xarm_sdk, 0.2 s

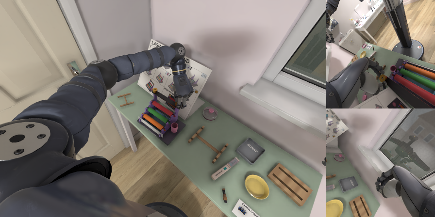R 469 -270 288, 33 8 -94, 91 25 33, 0, tips 17 44 123, 24 54 125, 6 50 125, -10 42 60, -22 40 54. L 539 234 168, 0 2 -100, 63 78 2, 22, tips 15 -28 124, 24 -65 125, 6 -66 125, -10 -43 56, -22 -42 51. Base. Head 33 51. Camera 114 40 703, 52 34 -78, 54 -84 0
right.set_servo_cartesian([468.7, -269.8, 288.0, 160.5, 0.5, 105.1])
right.set_gripper_position(0)
right.move_thumb(16.7, 44.5, 122.9)
right.move_index(24.2, 53.9, 125.1)
right.move_middle(5.7, 49.6, 125.4)
right.move_ring(-9.7, 41.8, 60.1)
right.move_little(-21.5, 40.3, 54.4)
left.set_servo_cartesian([539.3, 234.0, 167.7, 179.0, -0.9, 141.2])
left.set_gripper_position(197)
left.move_thumb(14.9, -28.2, 124.0)
left.move_index(23.6, -64.6, 125.0)
left.move_middle(6.5, -66.3, 125.2)
left.move_ring(-10.1, -43.3, 55.8)
left.move_little(-22.1, -42.0, 50.8)
base.move(0.0, 0.0, 0.0)
head.move(33.0, 51.5)

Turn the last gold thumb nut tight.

right.set_servo_cartesian([468.4, -269.5, 288.0, 160.5, 0.5, 105.1])
right.set_gripper_position(5)
right.move_thumb(16.8, 46.2, 122.3)
right.move_index(23.0, 51.5, 124.2)
right.move_middle(6.3, 48.4, 124.5)
right.move_ring(-9.7, 41.8, 60.2)
right.move_little(-21.2, 40.2, 53.9)
left.set_servo_cartesian([538.3, 235.1, 169.1, 178.7, -0.5, 167.1])
left.set_gripper_position(235)
left.move_thumb(14.9, -26.3, 124.1)
left.move_index(23.7, -66.4, 125.0)
left.move_middle(6.5, -69.1, 125.3)
left.move_ring(-10.4, -42.7, 56.1)
left.move_little(-21.3, -41.2, 51.5)
base.move(-0.1, 0.0, 0.0)
head.move(32.8, 51.5)
